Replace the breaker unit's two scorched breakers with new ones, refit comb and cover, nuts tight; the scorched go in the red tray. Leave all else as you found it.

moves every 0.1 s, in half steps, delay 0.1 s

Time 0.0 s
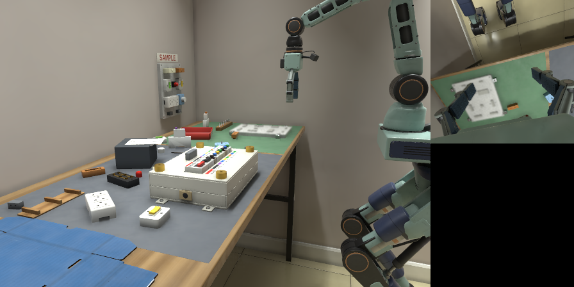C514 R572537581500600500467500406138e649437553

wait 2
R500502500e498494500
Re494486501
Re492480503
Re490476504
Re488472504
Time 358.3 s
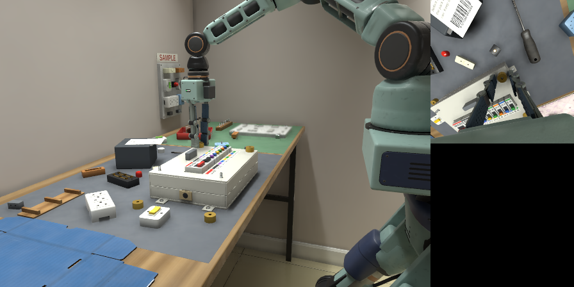C514 R484557497500600500550500587034e562450483

R500502500500478500500
R500500500
R500500500500500500500
hold
hold
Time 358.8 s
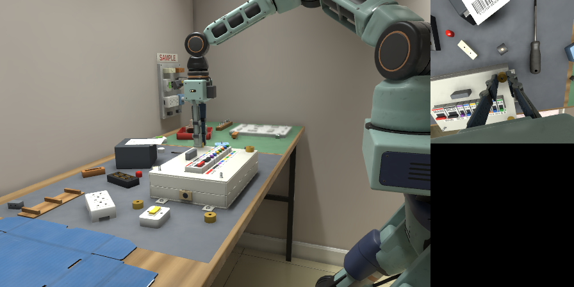C514 R484557497500600500527500596024e563452485

R500500500500518500500
R500500500500548500500
R500500500500576500500
R500500500500600500500
R500500500500612498500e484480478
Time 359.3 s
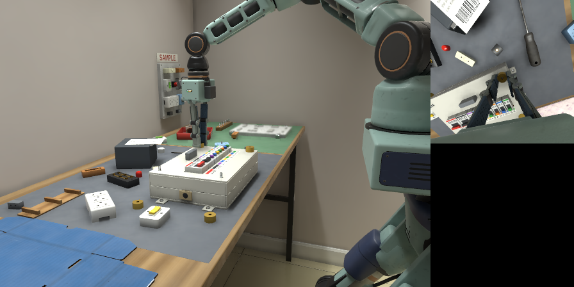C514 R484557497500600500557500582023e561449482

R500500500500618498500
R500500500500618498500
R500500500500616498500
R500500500500616498500
R500500500500614498500
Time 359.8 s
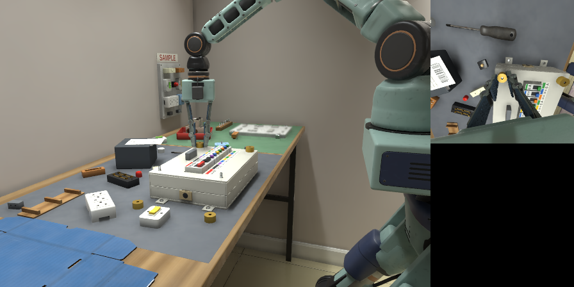C514 R484557497500600500599500488023e556443475

R500500500500618498500
R502500500499614496500e478488473
R502500500499618496500
R502500498499618496500
R502500498500618498500
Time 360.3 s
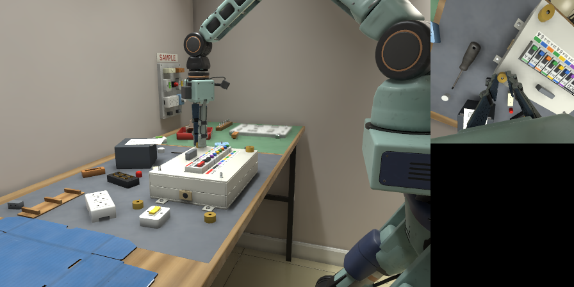C514 R483557497499600500536500407023e551439467

R502500498500618498500
R502500498500616498500
R502500498498614498500e481498479
R502500498498618498500
R502500498500618498500
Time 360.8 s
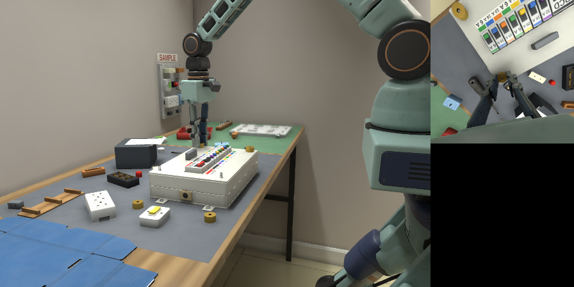C514 R483557496500600500434500425023e545436459

R502500498500616498500
R502500498500616500500
R502500498500616500500
R502500498500616498500
R502500498500616498500e480504475
